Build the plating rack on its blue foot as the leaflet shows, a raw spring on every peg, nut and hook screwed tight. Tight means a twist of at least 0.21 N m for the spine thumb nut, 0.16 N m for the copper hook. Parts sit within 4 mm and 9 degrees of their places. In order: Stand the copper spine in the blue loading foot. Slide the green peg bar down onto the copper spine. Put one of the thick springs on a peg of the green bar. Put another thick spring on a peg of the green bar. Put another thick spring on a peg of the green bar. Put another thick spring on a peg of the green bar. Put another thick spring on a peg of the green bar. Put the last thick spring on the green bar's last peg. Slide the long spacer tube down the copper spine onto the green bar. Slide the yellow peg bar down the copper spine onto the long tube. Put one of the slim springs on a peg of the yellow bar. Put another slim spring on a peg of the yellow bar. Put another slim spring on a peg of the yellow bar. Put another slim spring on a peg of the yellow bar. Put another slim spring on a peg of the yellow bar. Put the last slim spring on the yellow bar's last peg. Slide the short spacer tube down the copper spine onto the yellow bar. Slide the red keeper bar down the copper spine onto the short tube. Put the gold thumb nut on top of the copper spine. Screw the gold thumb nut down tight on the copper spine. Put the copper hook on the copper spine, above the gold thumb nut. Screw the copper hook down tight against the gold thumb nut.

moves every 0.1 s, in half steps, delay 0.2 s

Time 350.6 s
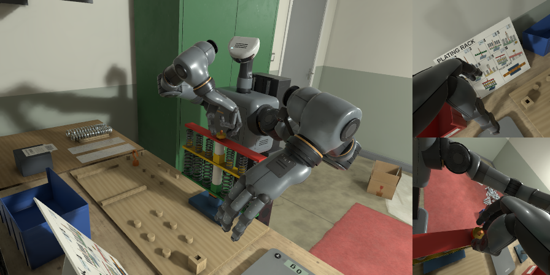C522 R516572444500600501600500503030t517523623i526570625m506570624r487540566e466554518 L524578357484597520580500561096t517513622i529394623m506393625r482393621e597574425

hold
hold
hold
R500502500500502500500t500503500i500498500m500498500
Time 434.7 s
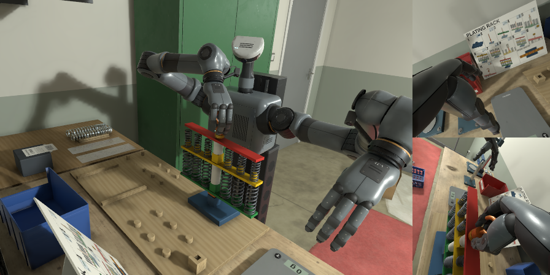C522 R515570444500600500523501403022t517525624i525564625m506563625r487540567e445538532 L562578355480597517566500575096t517513622i529394623m506393625r482393621e621574436

R500498500498496501500t504531488i499485495m500486493r500500497
R500498500498492501500i499484494m500485493r500500497
R498498501500500500500r500500497
R498498501500512500500r500500497
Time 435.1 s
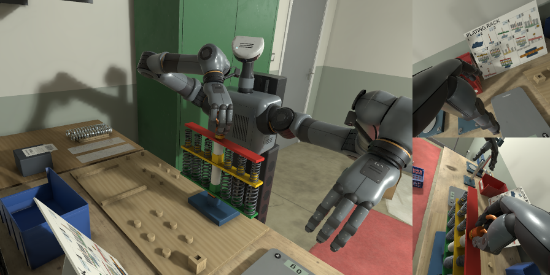C522 R515570444499600500524500403018t516528623i525563624m506563624r487540563e445538532 L562578355480597517566500575096t517513622i529394623m506393625r482393621e621574436

R500498500500516500500
R501498502500518500500r500501497
R501498502500518500500
R500498500501516502500
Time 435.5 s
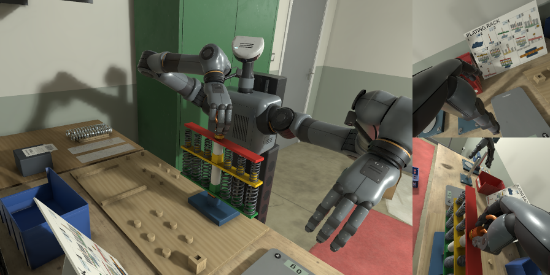C522 R515570444499600500516500401018t516528623i525563624m506563624r487540560e446538532 L562578355480597517566500575096t517513622i529394623m506393625r482393621e621574436

R500498500501516502500r500501499
R500498500500518500500
R500498500500514500500
R498498501500508500500t507531488i499485495r500501499
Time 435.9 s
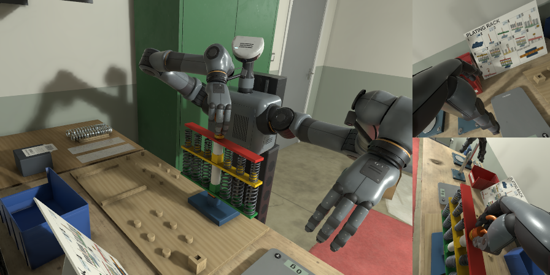C522 R515570444499600500504500400018t515528623i525562624m506563624r487542558e448536531 L562578355480597517566500575096t517513622i529394623m506393625r482393621e621574436

R498498501500506500500
R498498501500506500500
R500498500500506500500
R500498500500506500500
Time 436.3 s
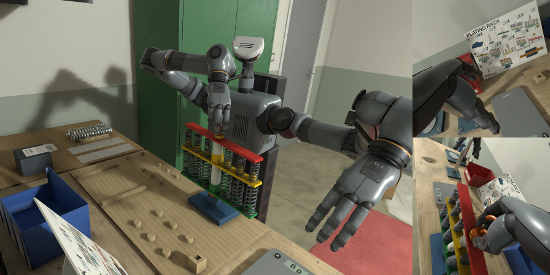C522 R515570444499600500498500400019t516528623i525562624m506563624r486543557e449535531 L562578355480597517566500575096t517513622i529394623m506393625r482393621e621574436

R500500500500500500500
hold
hold
hold
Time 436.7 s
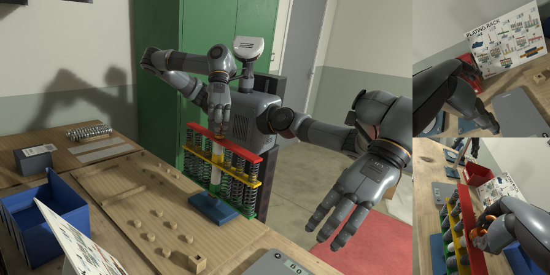C522 R515570444499600500496500400018t516528623i525562624m506563624r486543557e449534531 L562578355480597517566500575096t517513622i529394623m506393625r482393621e621574436

hold
R500500500500504500500
R498500501500514500500
R498500501500524500500
R500500500500522500500
R500500500500512500500t508531488m500484493
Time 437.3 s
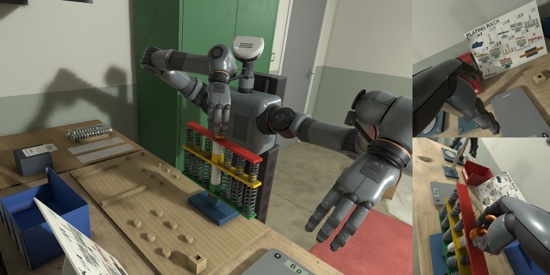C522 R515570444499600500492500400018t516528623i525562624m506563624r486543557e449534531 L562578356480597517566500575096t517513622i529394623m506393625r482393621e621574436

R500500500500506500500
hold
hold
hold
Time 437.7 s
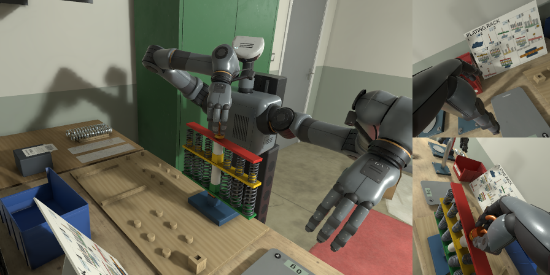C522 R515570444499600500482499402019t515527623i525562624m506563624r486543557e451532530 L562578355480597517566500575096t517513622i529394623m506393625r482393621e621574436

R498500501500510500500
R497500499500518500500
R499500498500514500500
Rt509532488
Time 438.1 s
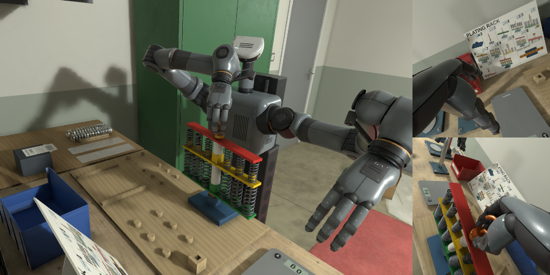C522 R515570444499600500478499403019t516527623i525562624m506563624r486543557e451532530 L562578355480597517566500575096t517513622i529394623m506393625r482393621e621574436

R498500501
hold
R498500501501504502500
R498500501501512502500
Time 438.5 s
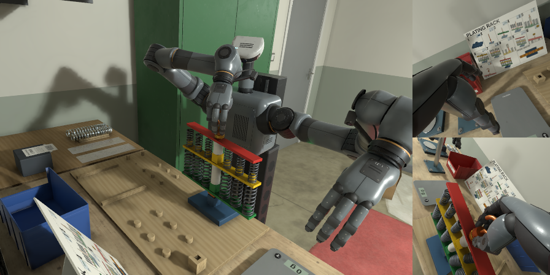C522 R515570444500600500474499403019t516527623i525562624m506563624r486543557e453531530 L562578356480597517566500575096t517513622i529394623m506393625r482393621e621574436

R497500499500516500500
R497500499500512500500
R498500501500506500500
hold
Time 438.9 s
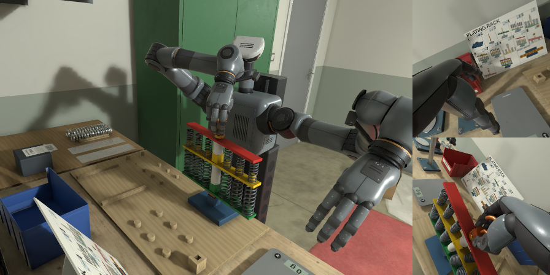C522 R515570444499600500468500405019t516527623i525562624m506563624r486543557e454530529 L563578356480597517566500575096t517513622i529394623m506393625r482393621e621574436

hold
R498498501t505524492i499489496m500487494
R498498501500500500500t502508498i500496499m500496498
R498498501500498500500t500499500i500501500m500501500
R498500501500496500500t500499500m500501500
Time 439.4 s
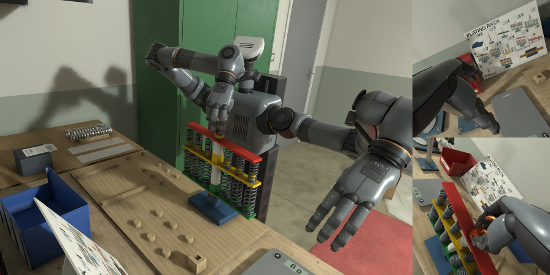C522 R515570444499600500467500406019t518527623i525562624m506563625r486543557e454530529 L562578355480597517566500575096t517513622i529394623m506393625r482393621e621574436

R498498501500492500500t500499500i500502500m500502500
R498496501500488500500t500499500i500502500m500502500
R498492501500476500500t500496500i501506500m500506500r500499502
R500484500500470500500t500490500i501513500m500511500r500499505e484508513
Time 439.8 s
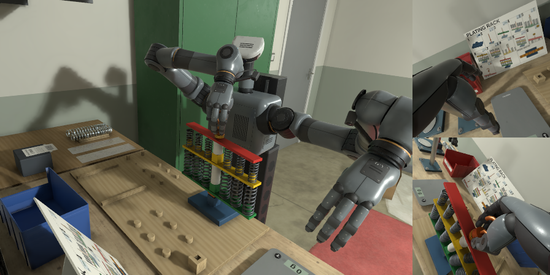C522 R515570444499600500472499404024t518524624i525564625m506565625r486543557e454531529 L562578355480597517566500575096t517513622i529394623m506393625r482393621e621574436

R501464502499480498500t500486499i502516500m500515500r500499505e496496510
R501440502499492498500t499488500i501514500m500513500r500499506e507484508
R499430503t499493500r500499505
R492428507r500499504
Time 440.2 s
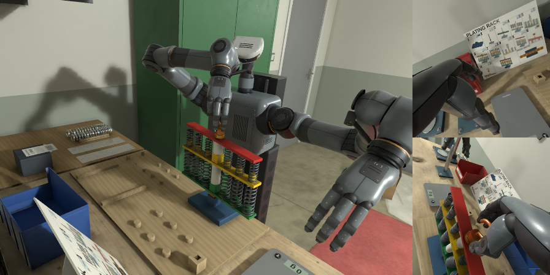C522 R515564444499600499487499401048t518513623i526578625m506578625r487541561e451532531 L562578355481597517566500575096t517513622i529394623m506393625r482393621e621574436

R465442521500504500500
R437460536500508500500m500501500r500500501
R418484548500510500500t500501500r500500501
R413506551502512499500e456512567
